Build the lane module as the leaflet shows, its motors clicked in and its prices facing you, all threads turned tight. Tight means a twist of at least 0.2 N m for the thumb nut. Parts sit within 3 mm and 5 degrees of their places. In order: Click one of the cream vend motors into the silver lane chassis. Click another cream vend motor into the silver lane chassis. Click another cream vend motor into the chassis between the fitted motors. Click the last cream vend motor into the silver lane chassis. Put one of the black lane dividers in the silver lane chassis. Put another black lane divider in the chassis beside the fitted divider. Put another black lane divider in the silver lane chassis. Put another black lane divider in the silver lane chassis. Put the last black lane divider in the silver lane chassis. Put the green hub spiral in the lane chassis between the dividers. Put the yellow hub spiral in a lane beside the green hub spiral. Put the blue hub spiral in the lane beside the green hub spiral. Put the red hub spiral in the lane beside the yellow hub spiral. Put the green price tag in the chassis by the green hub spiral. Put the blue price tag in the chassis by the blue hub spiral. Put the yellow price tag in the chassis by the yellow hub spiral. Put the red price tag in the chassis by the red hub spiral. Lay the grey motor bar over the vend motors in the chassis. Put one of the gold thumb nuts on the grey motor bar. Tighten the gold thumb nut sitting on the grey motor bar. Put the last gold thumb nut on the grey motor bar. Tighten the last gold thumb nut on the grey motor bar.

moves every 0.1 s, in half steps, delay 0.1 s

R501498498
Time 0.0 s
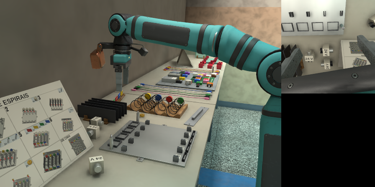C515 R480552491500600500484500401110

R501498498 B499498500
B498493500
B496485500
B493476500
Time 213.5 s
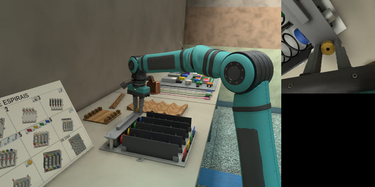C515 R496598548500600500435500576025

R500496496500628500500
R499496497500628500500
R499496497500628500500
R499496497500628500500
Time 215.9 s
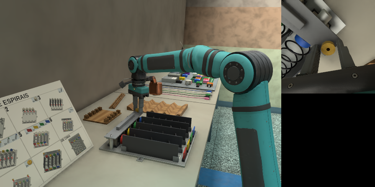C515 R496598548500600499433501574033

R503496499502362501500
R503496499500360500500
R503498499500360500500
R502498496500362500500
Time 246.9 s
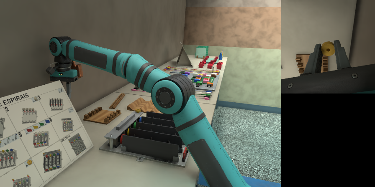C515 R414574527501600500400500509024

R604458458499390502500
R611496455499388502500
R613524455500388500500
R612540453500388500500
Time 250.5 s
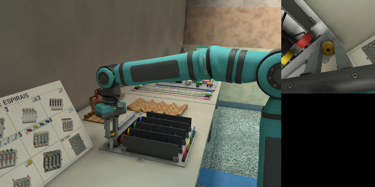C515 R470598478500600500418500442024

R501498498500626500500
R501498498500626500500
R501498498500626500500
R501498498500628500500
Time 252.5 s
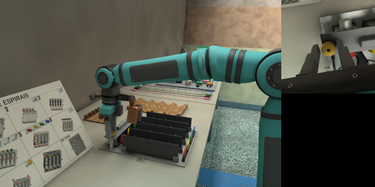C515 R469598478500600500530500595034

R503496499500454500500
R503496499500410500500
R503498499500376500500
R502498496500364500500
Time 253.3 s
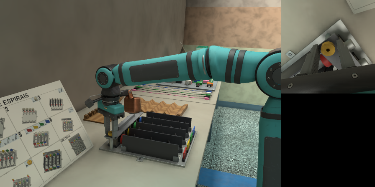C515 R469598478501600500425501566034

R503496499499362502500
R501496498500360500500
R501498498500362500500
R501498498502362501500
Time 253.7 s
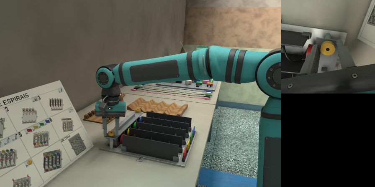C515 R469598479500600500401500489034

R503498499499362502500
R503498499499362502500
R503498499500362500500
R503496499500362500500
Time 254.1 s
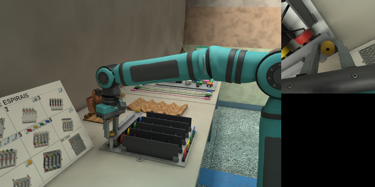C515 R469598479500600500441500419034

R503496499500362500500
R501496498500362500500
R501498498500362500500
R502498496500360500500
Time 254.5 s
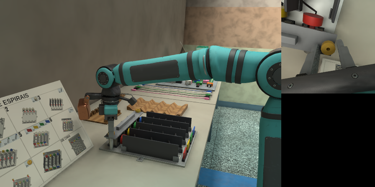C515 R469598479500600500521500402034

R503498499498360499500
R503498499498362499500
R503498499498362499500
R501498498500362500500
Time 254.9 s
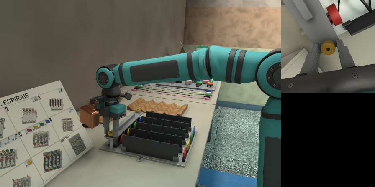C515 R469598478500600500586500450034

R501496498500362500500
R501496498500370500500
R503498499500408500500
R503498499500452500477
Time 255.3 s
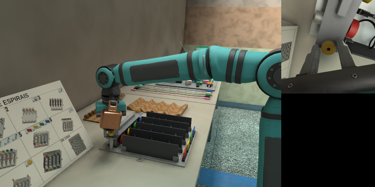C515 R469597478500600500596500528034

hold
hold
hold
R501496498500508500490
R501496498500546500490
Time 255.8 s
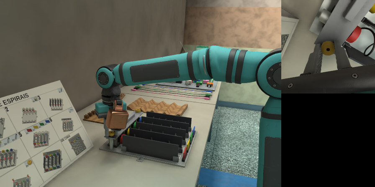C515 R469598479500600500592500539025

R501498498500592500490
R501498498500626500500
R501496498500636500500
R501496498500638500500
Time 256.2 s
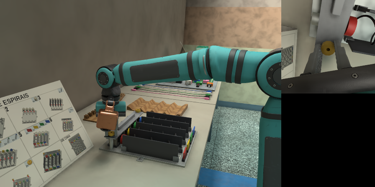C515 R469598479500600500600500498024

R501496498500638500500
R501498498500638500500
R501498498502638501500
R501496498502638501500
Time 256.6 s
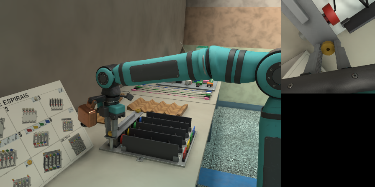C515 R469598478501600499566499425024

R501496498502638501500
R501496498502638501500
R501496498502640501500
R501498498502640501500
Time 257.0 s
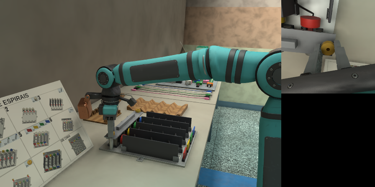C515 R469598478500600499489499401024

R501498498502638501500
R501496498502638501500
R501496498500638500500
R501496498500638500500
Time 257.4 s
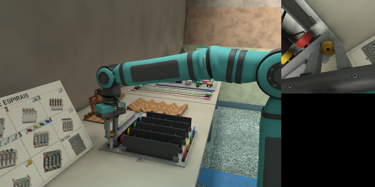C515 R469598479500600500425499434024

R501496498501638498500
R501498498501638498500
R501498498501638498500
R501496498500638500500
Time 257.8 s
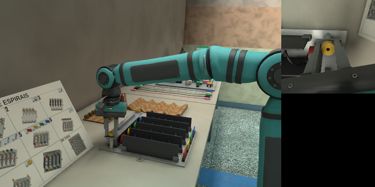C515 R469598479500600500402500521024

R501496498500638500500
R501496498500640500500
R501496498500640500500
R501498498500638500500
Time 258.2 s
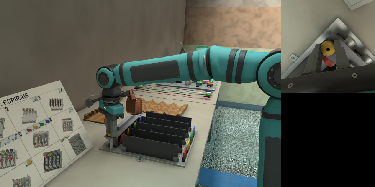C515 R469598479500600500450500587024

R501498498500630500500
R501496498500592500500
R501496498500548500500
hold
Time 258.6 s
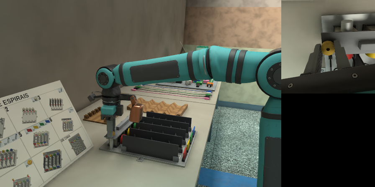C515 R469598478500600500524500597024

hold
hold
R501496498500500500510
hold
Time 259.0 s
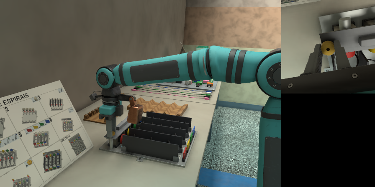C515 R469598478500600500530500595024

hold
R503498499500498500500
R503498499500490500500
R503498499500452500500
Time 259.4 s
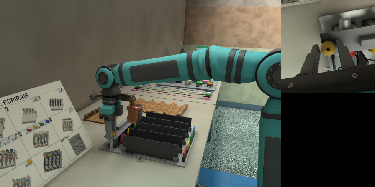C515 R469598478500600500530500595034

R501498498500410500500
R501498498500376500500
R501498498500364500500
R502498496500362500500
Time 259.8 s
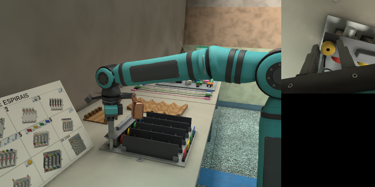C515 R469598479501600500478500598034

R503498497500360500500
R503498499500362500500
R503496499499362502500
R501496498499362502500
